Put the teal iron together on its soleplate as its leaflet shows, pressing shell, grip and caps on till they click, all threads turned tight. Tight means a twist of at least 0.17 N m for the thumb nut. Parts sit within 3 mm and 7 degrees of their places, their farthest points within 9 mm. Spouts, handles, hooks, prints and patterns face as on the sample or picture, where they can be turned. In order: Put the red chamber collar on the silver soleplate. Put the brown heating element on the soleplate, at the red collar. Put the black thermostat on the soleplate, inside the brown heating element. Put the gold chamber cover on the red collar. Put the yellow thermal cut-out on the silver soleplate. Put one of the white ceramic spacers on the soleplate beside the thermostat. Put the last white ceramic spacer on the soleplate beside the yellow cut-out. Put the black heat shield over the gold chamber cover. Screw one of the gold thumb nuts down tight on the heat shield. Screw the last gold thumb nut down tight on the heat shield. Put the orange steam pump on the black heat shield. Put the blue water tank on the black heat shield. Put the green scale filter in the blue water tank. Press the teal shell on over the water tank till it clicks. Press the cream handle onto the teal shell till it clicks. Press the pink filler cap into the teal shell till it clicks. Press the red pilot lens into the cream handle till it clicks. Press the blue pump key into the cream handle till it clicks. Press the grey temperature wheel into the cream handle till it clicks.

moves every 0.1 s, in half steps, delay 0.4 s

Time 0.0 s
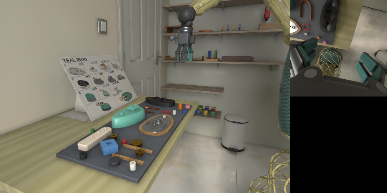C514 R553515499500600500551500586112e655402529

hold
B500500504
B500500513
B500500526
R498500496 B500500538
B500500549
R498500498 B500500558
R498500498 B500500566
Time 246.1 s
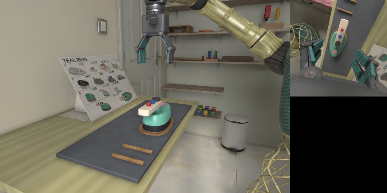C514 R509507412500600500409500542090e569434514

hold
hold
hold
hold
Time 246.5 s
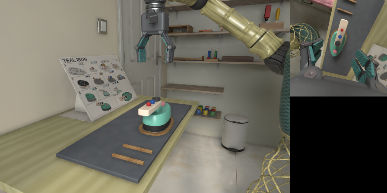C514 R508507412500600500409500542090e569433513

hold
hold
hold
hold
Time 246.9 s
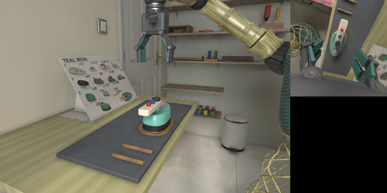C514 R508507412500600500409500542090e569433513

done
